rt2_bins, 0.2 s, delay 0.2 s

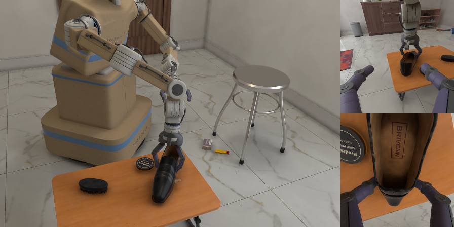R 562 -451 313, 2 -24 -97, 99 11 0, 61, tips 0 -43 146, 0 35 146. L 503 -171 453, 45 -86 -23, -89 -46 0, 90, tips 0 54 146, 0 -53 146. Camera 822 -1310 1089, -25 82 -51, 95 31 4

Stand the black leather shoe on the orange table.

0 128 128 128 128 128 128 90 128 121 128 128 139 128 128 128 128 128 128 128 73 128 128 128 128 128 128
